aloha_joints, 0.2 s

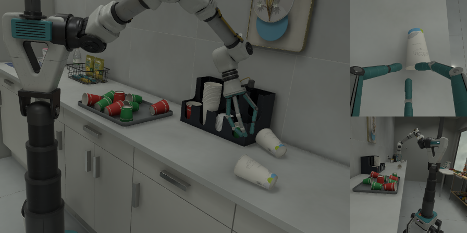R joints 43 139 -96 97 -86 48 40, -75 -798 1060, -27 -34 -90, -29 92 -26, 30, tips 0 -21 199, 18 10 199, -18 10 199. Torso joints 472. Base. Camera -1255 -539 1486, 95 0 -31, 3 -100 8
[0.749, 2.427, -1.678, 1.689, -1.503, 0.838, 0.695, 0.17, 0.000, -0.021, 0.199, 0.018, 0.010, 0.199, -0.018, 0.010, 0.199, 0.472, 0.000, 0.000, 0.000]

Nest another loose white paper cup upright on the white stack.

[0.724, 2.425, -1.741, 1.719, -1.602, 0.779, 0.712, 0.17, 0.000, -0.021, 0.199, 0.019, 0.010, 0.199, -0.019, 0.010, 0.199, 0.472, 0.000, 0.000, 0.000]
